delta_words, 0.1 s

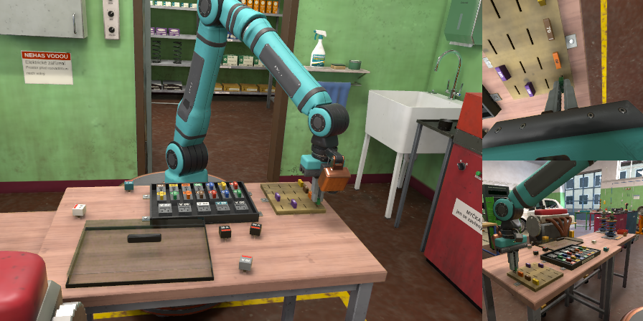R 249 491 1028, 1 100 0, 98 -1 21, 7. Camera 532, 2 36 93, 100 -7 0

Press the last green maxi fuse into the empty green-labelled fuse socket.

R left 33 up 33 away 5 close 7
